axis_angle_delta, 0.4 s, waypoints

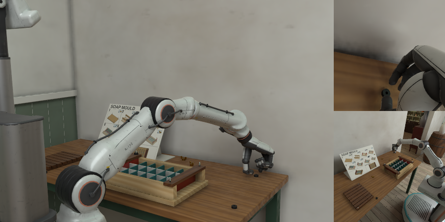R 866 -252 12, 2 -1 -100, 85 -53 2, 15, tips 25 41 155, 25 92 156, 9 62 105, -14 57 93, -30 56 84. Base. Camera -652 -774 558, 83 54 -16, 54 -84 -2

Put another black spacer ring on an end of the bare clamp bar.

position: 0.0 -0.1 -1.7; gripper: 1.5; thumb: 0.0 0.1 0.0; index: 0.0 -0.1 0.0; middle: 0.0 0.0 0.0; ring: 0.0 0.1 0.0; little: 0.0 0.0 0.0
base: 0.0 0.0 0.0
